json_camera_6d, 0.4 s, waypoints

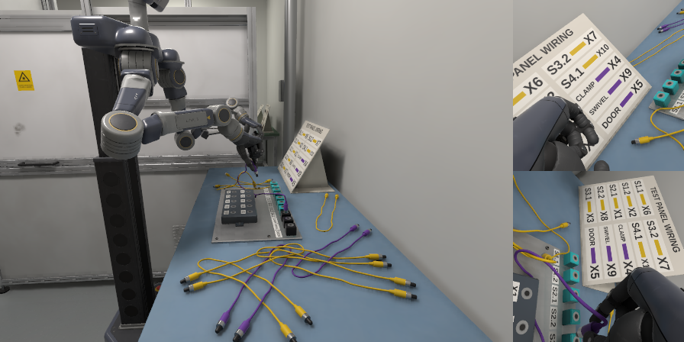R -9 -18 1024, 35 92 16, 46 -32 83, 2, tips 16 34 124, 16 56 126, 7 46 63, -10 43 56, -22 42 51. L -10 -137 1385, 9 100 2, -88 7 46, 10, tips 17 -29 107, 17 -65 108, 7 -43 74, -10 -40 66, -21 -39 59. Base. Camera 405, -1 -96 -26
{"right": {"position": [-0.009, -0.018, 1.024], "rotation": [-0.815, 0.216, 0.538, 0.460, -0.324, 0.826], "gripper": 0.002, "thumb": [0.016, 0.034, 0.124], "index": [0.016, 0.056, 0.126], "middle": [0.007, 0.046, 0.063], "ring": [-0.010, 0.043, 0.056], "little": [-0.022, 0.042, 0.051]}, "left": {"position": [-0.010, -0.137, 1.385], "rotation": [-0.461, 0.055, -0.886, -0.883, 0.072, 0.464], "gripper": 0.010, "thumb": [0.017, -0.029, 0.107], "index": [0.017, -0.065, 0.108], "middle": [0.007, -0.043, 0.074], "ring": [-0.010, -0.040, 0.066], "little": [-0.021, -0.039, 0.059]}, "base": [0.000, 0.000, 0.000]}

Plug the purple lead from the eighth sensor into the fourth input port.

{"right": {"position": [-0.020, 0.038, 0.962], "rotation": [-0.780, -0.061, 0.622, 0.620, -0.200, 0.758], "gripper": 0.000, "thumb": [0.019, 0.058, 0.114], "index": [0.021, 0.031, 0.114], "middle": [0.007, 0.045, 0.063], "ring": [-0.011, 0.042, 0.057], "little": [-0.022, 0.042, 0.051]}, "left": {"position": [-0.044, -0.154, 1.446], "rotation": [-0.377, 0.245, -0.893, -0.926, -0.090, 0.366], "gripper": 0.010, "thumb": [0.017, -0.029, 0.107], "index": [0.017, -0.065, 0.108], "middle": [0.007, -0.043, 0.074], "ring": [-0.010, -0.040, 0.067], "little": [-0.021, -0.040, 0.059]}, "base": [0.000, 0.000, 0.000]}
